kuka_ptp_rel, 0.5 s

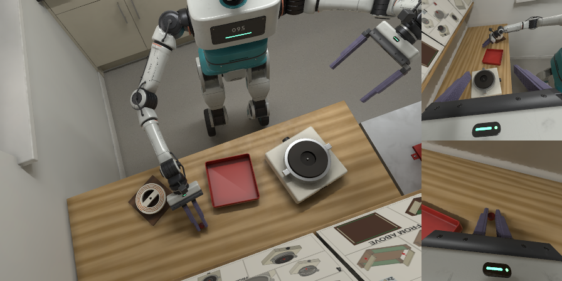R joints 61 36 -60 58 -113 33 -3, 775 -281 31, 78 25 -58, 30 -95 0, 21. L joints 102 63 -58 80 -53 93 -37, 488 266 407, 26 -74 -61, -95 -32 -2, 128. Torso joints 359. Base. Camera 899 -143 1181, -37 -3 -93, 17 98 -10

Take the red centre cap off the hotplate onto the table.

R: PTP_REL {A1 -0.89, A2 -0.78, A3 -0.05, A4 -1.71, A5 0.37, A6 -1.79, A7 -1.12}
R: GRIP(35.8)
L: PTP_REL {A1 0.00, A2 -0.09, A3 -0.02, A4 -0.12, A5 -0.04, A6 0.02, A7 -0.03}
